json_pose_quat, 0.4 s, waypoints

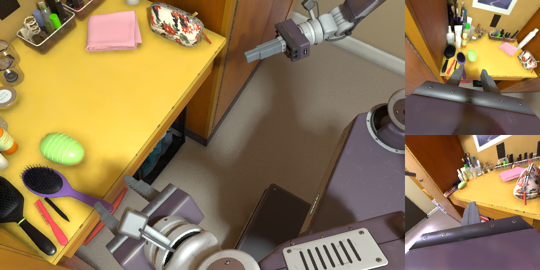R 470 -164 941, 64 73 -26, 71 -68 -18, 0. L 478 347 1097, 77 -17 -62, -20 -98 2, 48. Camera 321 419 1584, 19 -43 -88, -86 -51 7
{"right": {"position": [0.470, -0.164, 0.941], "rotation": [0.303, -0.749, -0.258, -0.529], "gripper": 0.000}, "left": {"position": [0.478, 0.347, 1.097], "rotation": [0.052, 0.895, -0.089, 0.434], "gripper": 0.048}}

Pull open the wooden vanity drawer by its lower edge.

{"right": {"position": [0.506, -0.166, 0.871], "rotation": [0.316, -0.669, -0.196, -0.643]}, "left": {"position": [0.576, 0.347, 1.072], "rotation": [-0.011, 0.883, 0.031, 0.467]}}
